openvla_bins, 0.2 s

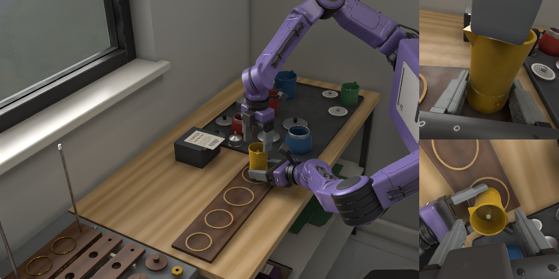R 145 8 1511, 5 85 52, -63 -38 67, 75. L 156 93 1560, -69 -4 72, 67 -42 62, 59. Camera 940, -5 -85 -52

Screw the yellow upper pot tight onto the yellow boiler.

128 128 127 128 124 125 203 128 128 128 128 128 128 134
